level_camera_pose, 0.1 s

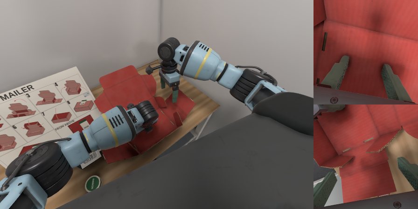R 57 471 443, 5 99 -15, -39 16 91, 110. L -69 598 315, -15 97 20, 81 0 59, 60. Base. Head -25 52. Camera 614, 0 79 62, 100 0 0
R514618361505599485461516591110 L483649329485597520581500559060 B500500500 E500500

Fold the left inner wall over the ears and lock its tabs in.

R512620361508599486447516583110 L483652329485597520581501559060
